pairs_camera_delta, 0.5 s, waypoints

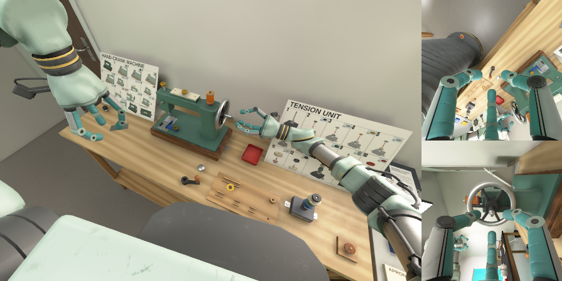R 125 -85 687, -90 -33 30, -20 90 38, 46, tips 0 -30 147, 27 16 147, -27 16 146. L -259 -34 411, 0 64 77, -69 -55 46, 40, tips 0 28 146, 24 -14 147, -24 -14 146. Base. Head 16 51. Camera 695, 0 -63 -77

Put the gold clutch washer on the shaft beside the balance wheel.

R: position x=+4 y=+1 z=-2 rotation rx=+0.1 ry=-0.4 rz=+0.2 grip=+2 thumb thumb_x=+0 thumb_y=-2 thumb_z=+1 index index_x=+0 index_y=+0 index_z=+0 middle middle_x=+0 middle_y=+0 middle_z=+0 | L: position x=-1 y=+0 z=+0 rotation rx=-0.7 ry=-0.5 rz=+0.2 grip=-1 thumb thumb_x=+0 thumb_y=-1 thumb_z=+0 index index_x=+0 index_y=+0 index_z=+0 middle middle_x=+1 middle_y=+0 middle_z=+0 | base forward=+0 left=+0 turn_left=+0.0
